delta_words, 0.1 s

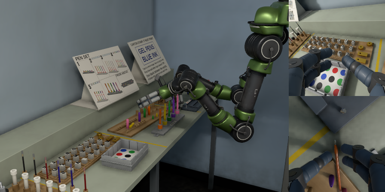R 188 672 1905, 2 100 -4, 49 -5 -87, 14, tips 0 -16 146, 12 15 147, -12 16 147. L -15 476 1400, -90 42 -10, 5 34 94, 15, tips 0 17 146, 12 -16 146, -12 -16 147. Base. Camera 1545, 0 30 95, 100 0 0

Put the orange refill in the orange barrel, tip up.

R right 1 away 1 tipaway 0 close 10t500506500i500495500m500494500 L open 1t500500500i500500501m500500500 B500500500
